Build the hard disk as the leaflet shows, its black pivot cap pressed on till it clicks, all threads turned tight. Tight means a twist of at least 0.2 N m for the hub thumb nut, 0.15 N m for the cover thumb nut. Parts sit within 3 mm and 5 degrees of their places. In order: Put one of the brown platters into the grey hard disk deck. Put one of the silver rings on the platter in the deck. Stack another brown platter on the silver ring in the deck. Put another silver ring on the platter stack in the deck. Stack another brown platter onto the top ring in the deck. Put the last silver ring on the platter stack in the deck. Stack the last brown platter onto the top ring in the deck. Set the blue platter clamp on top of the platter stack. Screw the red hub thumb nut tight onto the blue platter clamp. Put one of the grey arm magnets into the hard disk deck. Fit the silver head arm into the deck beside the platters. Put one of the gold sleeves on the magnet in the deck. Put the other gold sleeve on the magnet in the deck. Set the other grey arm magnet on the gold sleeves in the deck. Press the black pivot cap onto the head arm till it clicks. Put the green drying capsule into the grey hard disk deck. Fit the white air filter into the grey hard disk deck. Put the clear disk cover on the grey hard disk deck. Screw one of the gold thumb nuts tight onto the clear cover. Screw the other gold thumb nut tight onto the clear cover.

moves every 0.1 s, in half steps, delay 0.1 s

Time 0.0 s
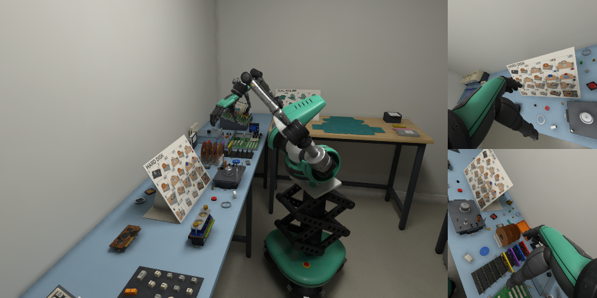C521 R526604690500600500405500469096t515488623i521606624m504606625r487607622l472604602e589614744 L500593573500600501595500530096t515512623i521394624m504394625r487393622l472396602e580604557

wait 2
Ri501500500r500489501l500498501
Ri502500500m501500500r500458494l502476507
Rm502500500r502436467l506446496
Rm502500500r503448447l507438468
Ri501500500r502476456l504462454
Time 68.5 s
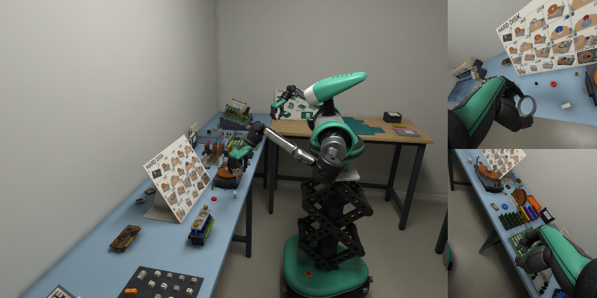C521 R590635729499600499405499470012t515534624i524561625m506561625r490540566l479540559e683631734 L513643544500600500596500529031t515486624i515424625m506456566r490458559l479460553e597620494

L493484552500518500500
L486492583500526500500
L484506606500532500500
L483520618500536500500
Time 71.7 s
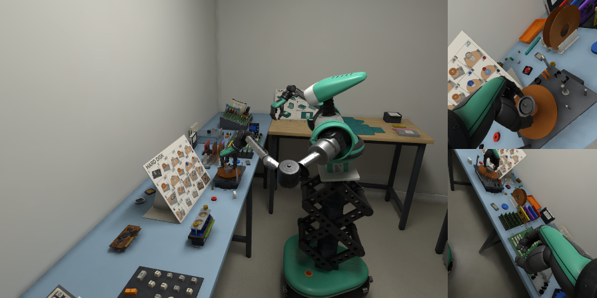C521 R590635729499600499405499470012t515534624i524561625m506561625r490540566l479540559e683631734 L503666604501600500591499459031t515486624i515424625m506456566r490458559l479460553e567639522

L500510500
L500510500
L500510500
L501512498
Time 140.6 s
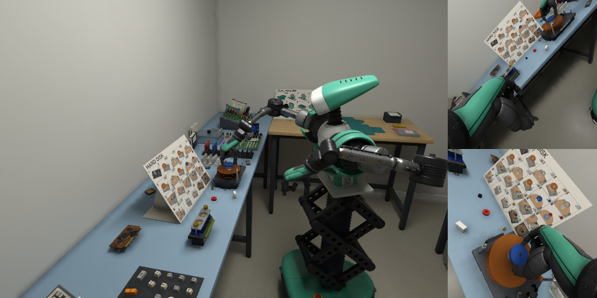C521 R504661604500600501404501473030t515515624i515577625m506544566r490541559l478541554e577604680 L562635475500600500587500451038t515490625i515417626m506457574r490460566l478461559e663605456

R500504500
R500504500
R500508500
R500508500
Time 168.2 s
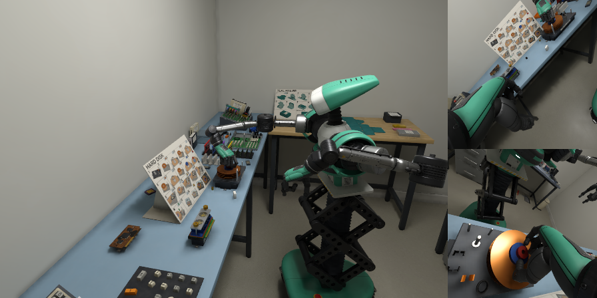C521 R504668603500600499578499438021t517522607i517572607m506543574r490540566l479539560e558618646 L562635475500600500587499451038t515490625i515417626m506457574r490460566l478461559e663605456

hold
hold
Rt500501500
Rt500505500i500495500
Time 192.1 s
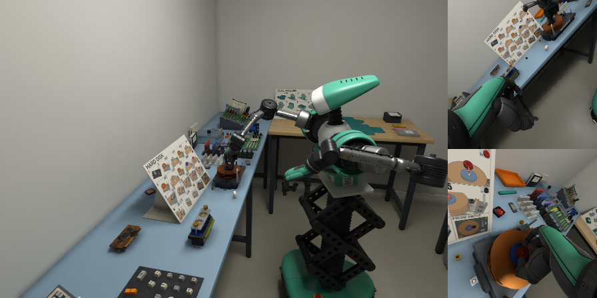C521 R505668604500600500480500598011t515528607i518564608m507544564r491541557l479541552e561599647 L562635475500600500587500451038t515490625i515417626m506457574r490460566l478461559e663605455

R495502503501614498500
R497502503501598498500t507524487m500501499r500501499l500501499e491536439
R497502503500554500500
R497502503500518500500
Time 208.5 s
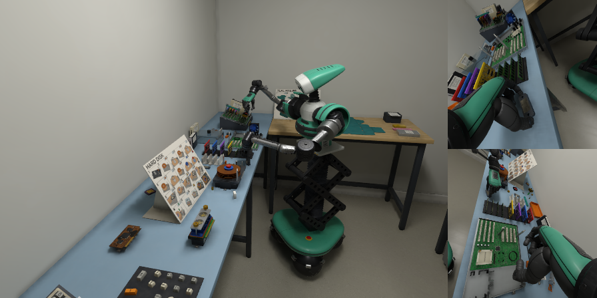C521 R547634776501600500431500427020t516522607i517572608m506544574r490540566l479540559e620637824 L535687665500600501506501400036t515488625i515419626m506456567r490460560l479460554e607645603

Lt500492500i501508500r500499499
Ll500499499
hold
L500500500r499499499
L500490500
L499476498500496500500
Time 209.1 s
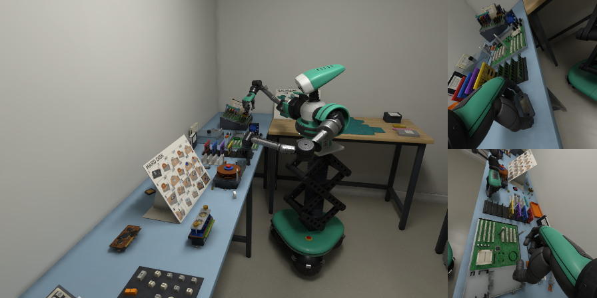C521 R547634776501600500431500427020t516522607i517572608m506544574r490540566l479540559e620637824 L535687665500600501506501400036t515488625i515419625m506455565r490459558l478459552e607645603

L495464488500480500500
L494462477500460500500
L492464464500440500500e536482456
L489466457500424500500e541478452
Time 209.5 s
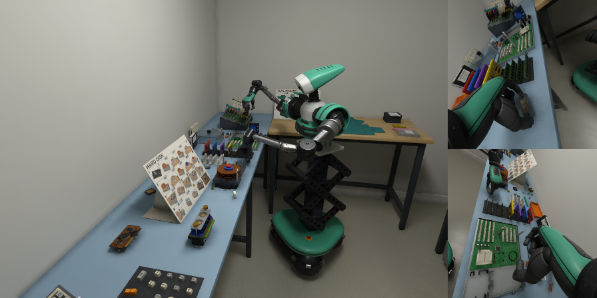C521 R547634777501600499431500427020t516522607i517572608m506544574r490540566l479540559e620637824 L534681663500600500521500402036t515488625i515419626m506455565r489458557l478458552e609643600

L486466454500418500500
L488466457500416500500
L487464459500416500500
L487464459500416500500
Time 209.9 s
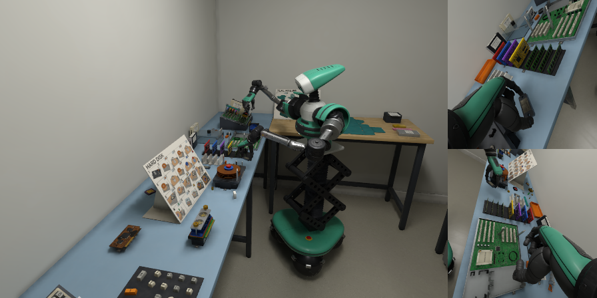C521 R547634776501600500431500427020t516522607i517572608m506544574r490540566l479540559e620637824 L531673653500600500571500430036t515488625i515419626m506455565r489458557l478458552e617639590

L488466457500416500500
L488464457500416500500
L487466459501416498500e484478506
L485466458498416499500
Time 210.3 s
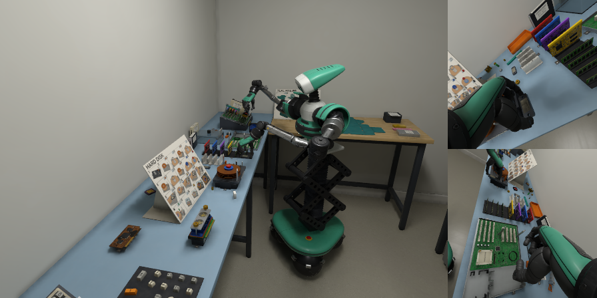C521 R547634776501600500431500427020t516522607i517572608m506544574r490540566l479540559e620637824 L529666644500600501599500484036t515488625i515419626m506455565r489458557l478458552e619635588

L486468456498416499500
L486470454498416499500
L485472452498416499500
L485478450499416498500e456480535
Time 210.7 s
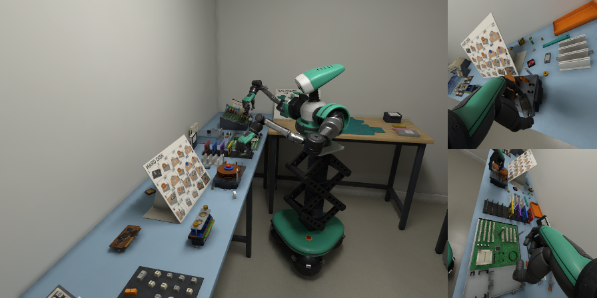C521 R547634776501600500431500427020t516522607i517572608m506544574r490540566l479540559e620637824 L526659635499600500589500545036t515488625i515419626m506455565r489458557l478458552e612631592

L487494452499416498500e457484540
L489510459498418499500e458496544
L493522473498430499500e465504542
L498526487498448499500t501492499e472500533
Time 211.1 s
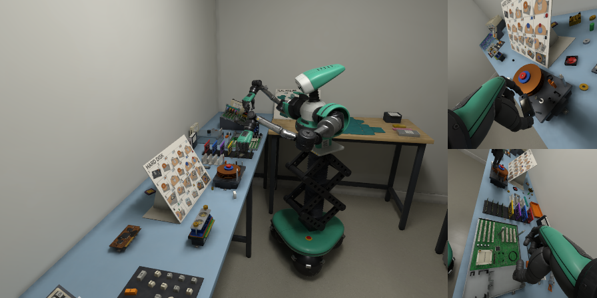C521 R547634776501600500431500427020t516522607i517572608m506544574r490540566l479540559e620637824 L523657624499600500547500588036t515488625i515419626m506455565r489458557l478458552e604629600

L499522496500472500500e485494516
L501514498500490500500e494494505
L500506500e500496500
hold
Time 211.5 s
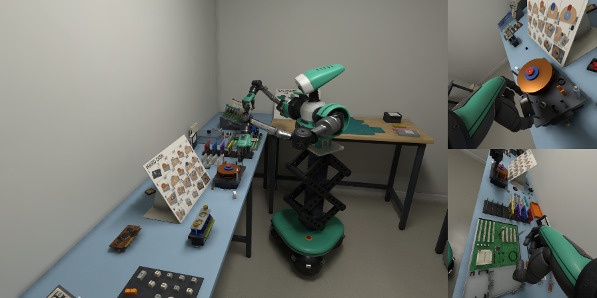C521 R547634776501600500431500427020t516522607i517572608m506544574r490540566l479540559e620637824 L522662623499600500524501597036t515488624i515419626m506455565r489458557l478458552e601628604

hold
hold
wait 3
L502502501
L502506501
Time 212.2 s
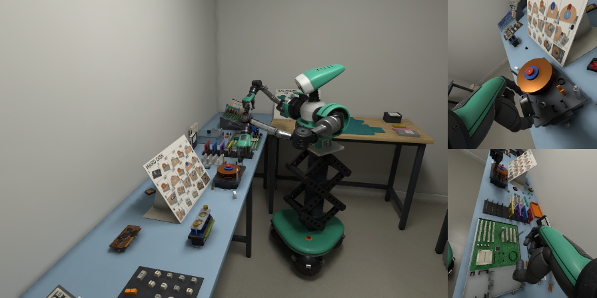C521 R547634776501600500431500427020t516522607i517572608m506544574r490540566l479540559e620637824 L522662623499600500524501597036t515488624i515419626m506455565r489458557l478458552e600628604

L504508499
L504510499
L504510501
L502510501502502501500
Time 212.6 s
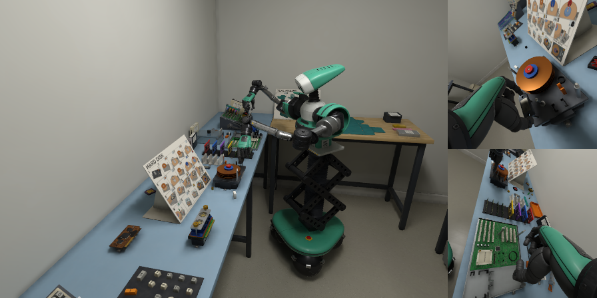C521 R547634776501600500431500427020t516522607i517572608m506544574r490540566l479540559e620637824 L523665623499600500524501597036t515488624i515419626m506455565r489458557l478458552e601629603

L502508501
L502506501
L500504500
L500504500
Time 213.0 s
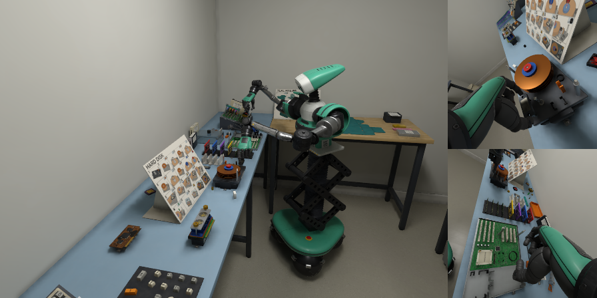C521 R547634776501600500431500427020t516522607i517572608m506544574r490540566l479540559e620637824 L523666623499600500525500597036t515488624i515419626m506455565r489458557l478458552e602630603

L500506500
L500508500
L500510500
L502510501
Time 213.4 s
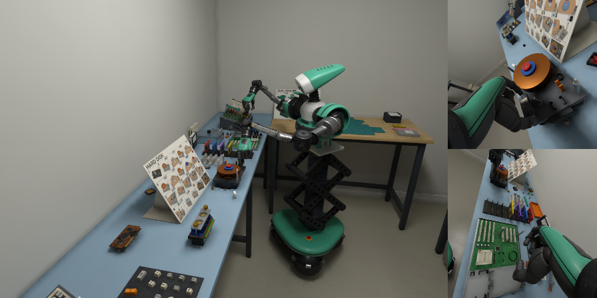C521 R547634776501600500431500427020t516522607i517572608m506544574r490540566l479540559e620637824 L523668623499600500525500597035t515488624i515419626m506455565r489458557l478458552e602631603

L502510501
L500510500
L500510500
L500510500
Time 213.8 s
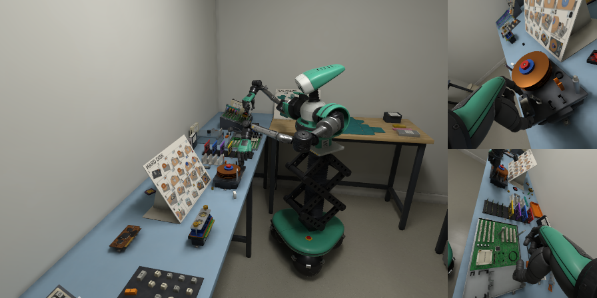C521 R547634776501600500431500427020t516522607i517572608m506544574r490540566l479540559e620637824 L523670623499600500525500597035t516488624i515419626m506455565r489458557l478458552e602632603

L502510501
L502510501
L500510500
L500510500
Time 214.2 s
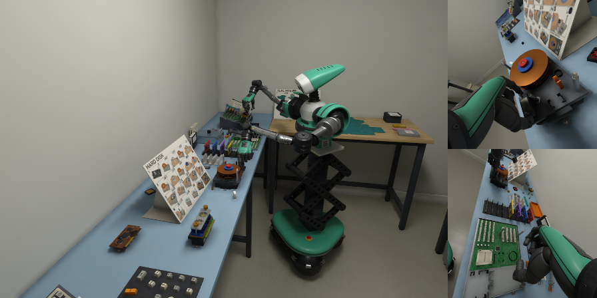C521 R547634776501600500431500427020t516522607i517572608m506544574r490540566l479540559e620637824 L523673623499600500525500597035t516488624i515419626m506455565r489458557l478458552e602633603

L500510500
L502510501
L502508501
hold
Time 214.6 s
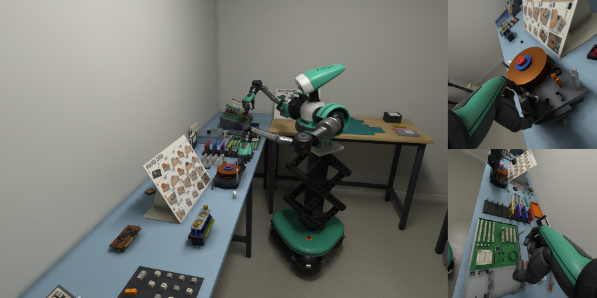C521 R547634776501600500431500427020t516522607i517572608m506544574r490540566l479540559e620637824 L523675623499600500525500597035t516488624i515419626m506455565r489458557l478458552e602634603

hold
Rt500499501i499501502 L500502500500500500500
Rt501495508i498508510
Rt503483516i498521516
Rt500472515i499527513
Rt500473508i501521506
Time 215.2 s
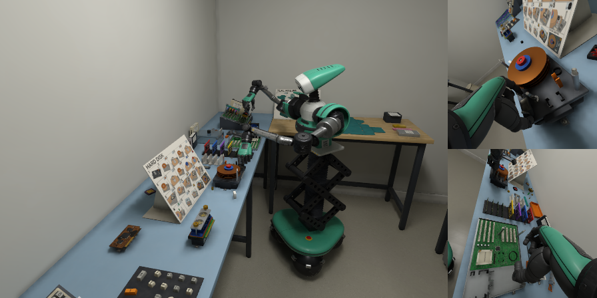C521 R547634776501600500431500427031t518516615i515581619m506544574r490540566l479540559e620637824 L523675623499600500525500597035t516488624i515419626m506455565r489458557l478458552e602635603

Rt498482501i501510501
Rt498492499i501506499
Ri500503499
hold
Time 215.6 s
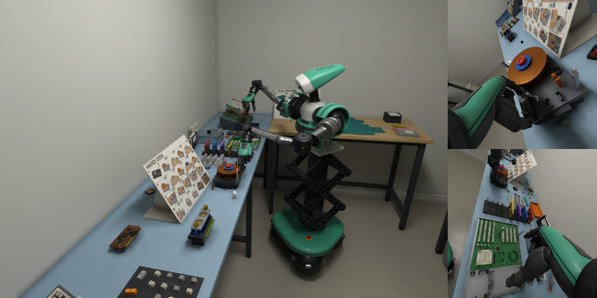C521 R547634776501600500431500427070t516489623i515604624m506544574r490540566l479540559e620637824 L523675623499600500525500597035t516488624i515419626m506455565r489458557l478458552e602635603

hold
hold
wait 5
R479510515500510500500t500506502i500493502 Lt500494500i500507500
R453522532500522500500t500512502i500488502 Lt500497500i500503500
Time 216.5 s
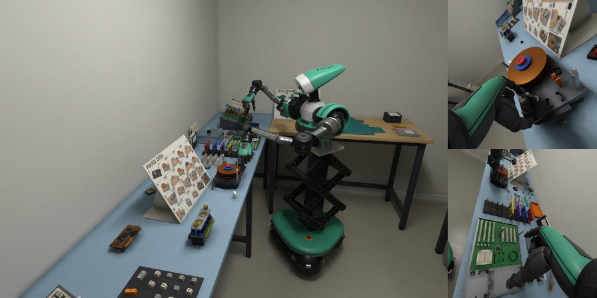C521 R547634776501600500431500427072t515488623i515605624m506544574r490540566l479540559e620637824 L523675623499600500525500597035t516488624i515419626m506455565r489458557l478458552e602635603

R429534550500532500500t500516501i500484501 Lt500501500i500499500
R413540562500540500500i500488500e489488501 L501502502t500501500i500499500
R403544568502544501500t500508499i500490499e481486501 L501500502t500502500i500498500
R401542569501546502500t500510500i500488500 L500496500
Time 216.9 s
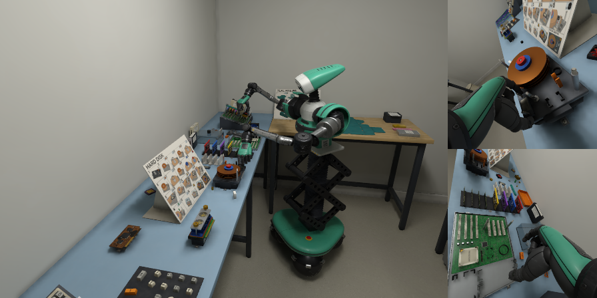C521 R533640786501600499417501444048t516503625i515589625m506544574r490540566l479540559e619635824 L523675623499600500525500597037t516489624i515417626m506455565r489458557l478458552e602635603

R400544571501546502500t500514500i500488500 L500474500
R400544571501546502500t500512500i500487500 L505450497500502500500
R402542572501546502500t500510500i500495500 L534446485500518500500i500501500m500501503r500500502l500500502
R403542570501546502500t500507500i500495500 L566454467501536498500m500501505r500501504e569480420
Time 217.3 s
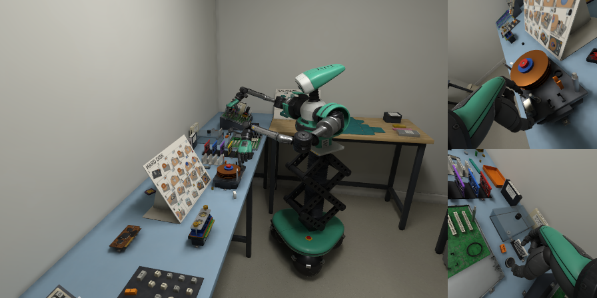C521 R512650801501600499403501475028t515517625i515575625m506544574r490540566l479540559e612628824 L523670623499600500525500597039t516490624i515416626m506455565r489458557l478458552e602632603

R403544568503546503500t500507498i501490498m500500499r500500499 L591454453501548498500m500500506l501502504
R403546568503546503500t500499500i500498500m500500501r500501500 L602450448502554499500t499500500m500500506r501503504l500501503
R403548568501548502500t500504499i500496499m500500501 L606448450502558499500r501502503
R408552565501546502500t501515497i501487497m500500498r500500498l500500498 L606448450501558498500m500500503r500501503l500500502
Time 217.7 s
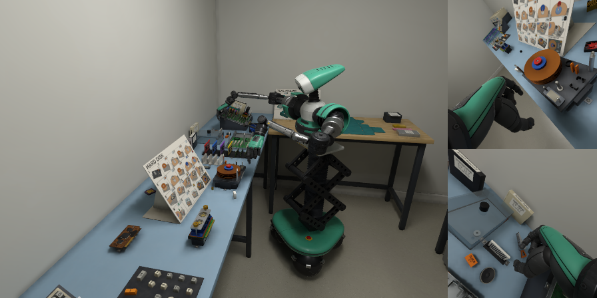C521 R491659816501600499400501508016t516524624i516567624m506544573r490540566l479540559e599618821 L540660614499600500555500584039t516490624i515417626m506456571r490460562l478460556e622628585

R426552554503540503500t500501500i500499500m501500500r500499500l500499500 L606448451501558498500r500499503l501501503
R448548537503530503500t499496501i499506501m500500501e438502457 L606446450501558498500
R472532517501518502500t499491502r500500501 L607446448501558498500
R492518506i499505501 L606448450502558499500
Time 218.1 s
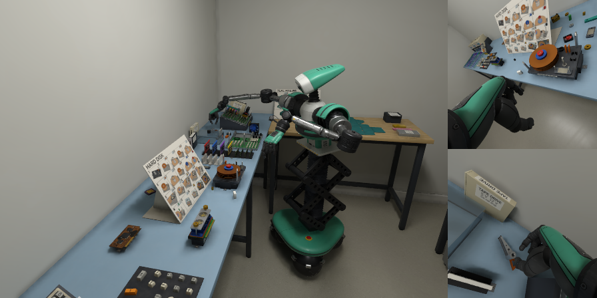C521 R475670828501600500407501536012t515528623i516565624m507543574r490540566l478539559e582613811 L563649604500600500584500554039t515490624i515417626m506456574r490460565l479461559e655621574

R499504502 L608448450502560501500
L609450448502558501500e643468554
L607456448500556500500e615490556
L600464448502556501500e586504550
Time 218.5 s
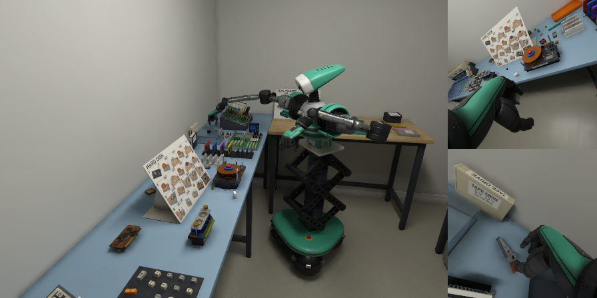C521 R474673828500600500408500539019t515523624i515570625m506544575r490540566l478539559e581614810 L586638593500600500599500514039t515490624i515417626m506456574r490460566l479461559e690612581

L584484456502546499500e558510538
L559500467502534499500
L532506484501518498500
L510500495500506500500
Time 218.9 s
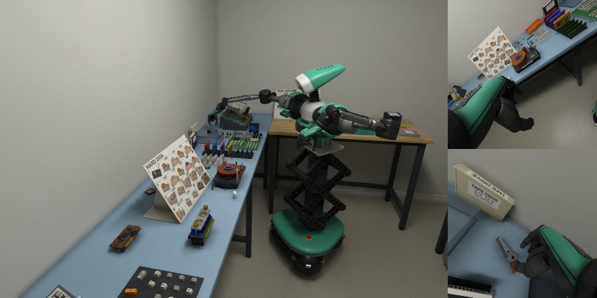C521 R474673828500600500408500539019t515523624i515570625m506544575r490540566l478539559e581613810 L603635584500600500598500480039t515490624i515417626m506456574r490460566l479461559e704614590

hold
hold
R502520499
R505540497500502500500
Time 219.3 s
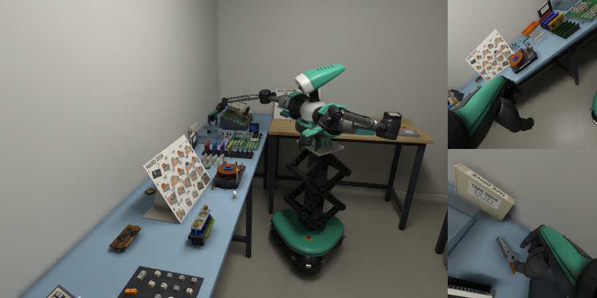C521 R474673828500600500408500539019t515523624i515570625m506544575r490540566l478539559e581613810 L605635584500600500597500477039t515490624i515417626m506456574r490460566l479461559e705614590

R504544499 L500500500
R500532500
R500516500
hold
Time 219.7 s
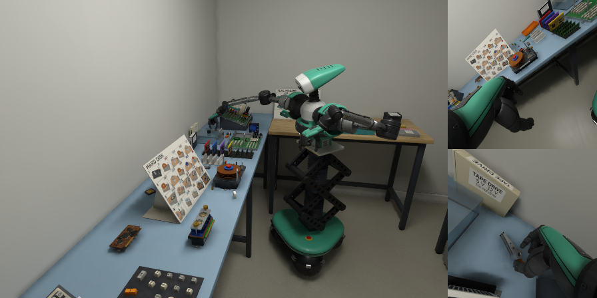C521 R475681828500600500408500539019t515523624i515570625m506544575r490540566l478539559e580616810 L605635584500600500597500477039t515490624i515417626m506456574r490460566l479461559e705614590

hold
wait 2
Rt500505500i500495500
hold
Rt500505500i500495500
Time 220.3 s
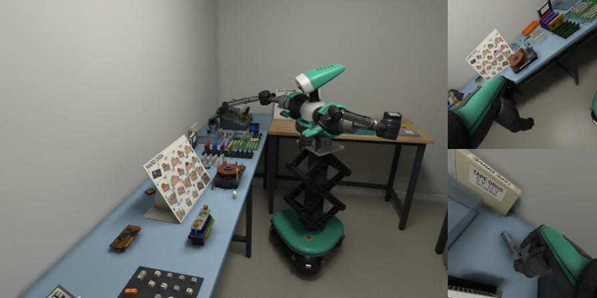C521 R475681828500600500408500539017t515524624i515570625m506544575r490540566l478539559e580616810 L605635584500600500597500478039t515490624i515417626m506456574r490460566l479461559e705614590

Rt500504500i500495500
Rt500504500i500495500
Rt500504500i500494500
Rt500500499i500498500
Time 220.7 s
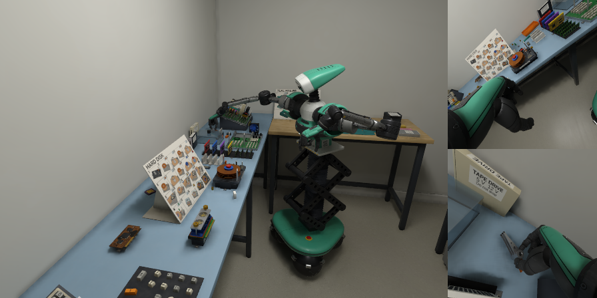C521 R475681828500600500408500539009t515530624i515563626m506544575r490540566l478539559e580616810 L605635584500600500597500478039t515490624i515417626m506456574r490460566l479461559e705614590

Rt501504498i501495498m500500499r500500499
Rt501509497i502491496m500500497r500500497l501501498
Rt501512497i502489496l501501497
R500494500m500500497r500500497
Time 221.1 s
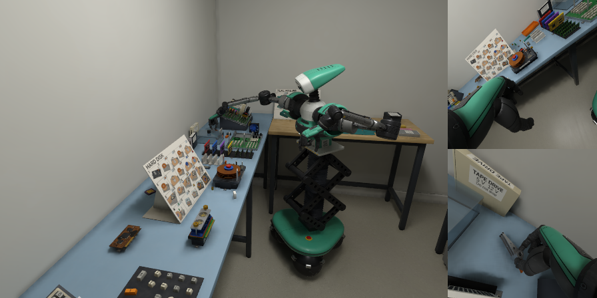C521 R475681828500600500408500539007t515530624i516561625m506544574r490540565l479539559e580616810 L605635584500600500597500478039t515490624i515417626m506456574r490460566l479461559e705614590

R500482500m500500497r500500497l501500498
R500464492500502500500m500500497r500500497l500500498
R504446478500504500500t501507498i501494498m500500497r500500497l500500498
R509434455500504500500t500504499i500497499m500500497r500500497l500500498
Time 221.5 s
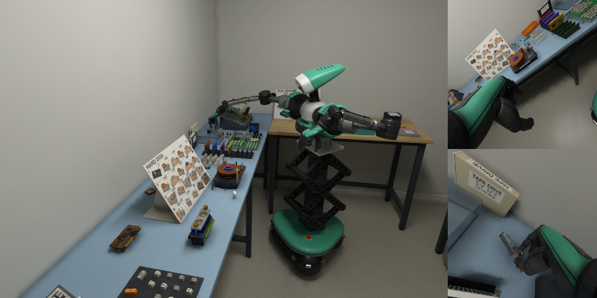C521 R475678827500600500408500540007t515531624i516561625m506544570r490540561l479540556e581615810 L605635584500600500597500478039t515490624i515417626m506456574r490460566l479461559e705614590

R517432426500506500500i500496499m500500497r499501498l500501498
R521438404500508500500t501506499i501494499m500500497
R522446394500508500500t501507498i501492498
R523454390500508500500t501508498i501491497m500501498r500501499l500501499
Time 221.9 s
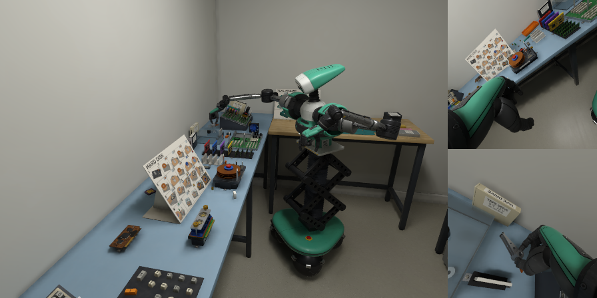C521 R478664813500600500410500544007t515531624i516562625m506544566r490541558l479540553e585612813 L605635584500600500597500478039t515490624i515417626m506456574r490460566l479461559e705614590

R522460388501508498500t501509498i501490497m500501498l500501498e491480489 L500500500
R523464386499508498500t501510497i501490497m500501498r500501498e484476483
R525468384499508498500t501511497r500501499e476472476
R525474384499508498500m500500499r500501499e471472471
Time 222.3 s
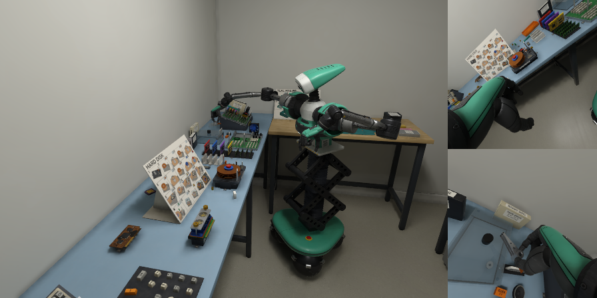C521 R483655790499600500413499550007t515531624i515561625m506545564r490541557l478542551e584608812 L605635584500600500597500478039t515490624i515417626m506456574r490460566l479461559e705614590

R524474382498508499500r500501499
R526478383500508500500
R527482385501508498500
R525484384499508498500e460470445
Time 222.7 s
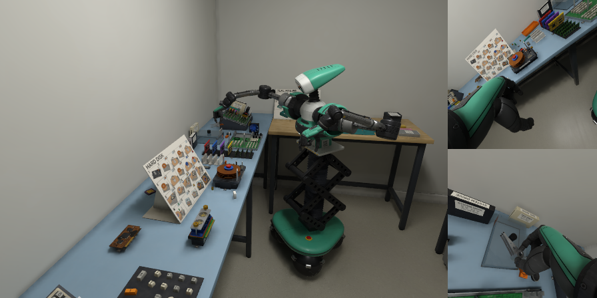C521 R488649765499600500417499555007t515531624i515561625m507545563r490542556l478542551e577603805 L605635584500600500597500478039t515490624i515417626m506456574r490460566l479461559e705614590

R526490383498508499500e460466436
R525494384500508500500e460470430
R525496384500508500500e462474424
R525508384498508499500
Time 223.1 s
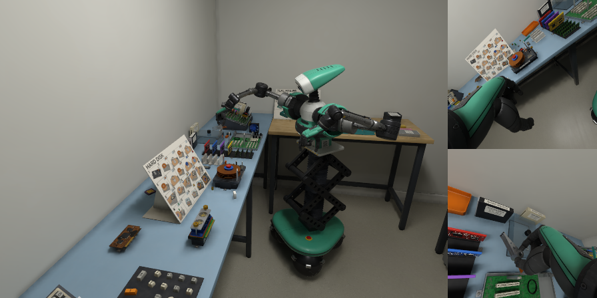C521 R493647740499600500420499560007t515531624i515561625m507545563r490543556l478542551e568597792 L605635584500600500597500478039t515490624i515417626m506456574r490460566l479461559e705615590

R524520388501508498500
R518528407501506498500
R514536437498506499500
R509530467
